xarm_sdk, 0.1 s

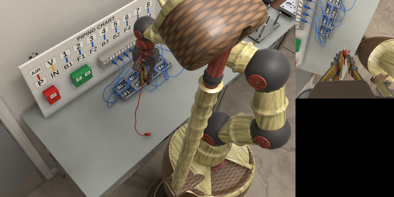R 359 114 341, 0 -2 -100, -79 -62 1, 12. Base. Camera -272 497 1287, 48 -30 -83, -50 -87 2
arm.set_servo_cartesian([358.9, 114.3, 341.3, 179.3, -0.8, -51.8])
arm.set_gripper_position(79)
base.move(0.0, 0.0, 0.0)

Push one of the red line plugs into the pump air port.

arm.set_servo_cartesian([354.2, 179.0, 330.8, 179.9, 0.0, -42.4])
arm.set_gripper_position(0)
